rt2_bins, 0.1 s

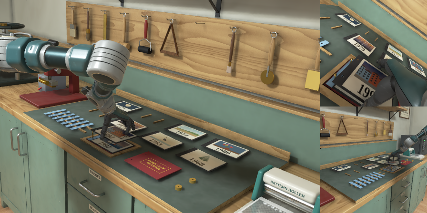R 273 -468 76, 11 8 -99, 71 -70 2, 96, tips 15 -13 123, 24 125 114, 4 114 125, -15 127 113, -28 76 109. Base. Camera -1007 -529 612, 95 -9 -31, -7 -100 6

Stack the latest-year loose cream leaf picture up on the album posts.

0 131 132 128 128 128 128 0 128 128 128 128 128 128 128 128 128 128 128 128 128 128 128 128 128 128
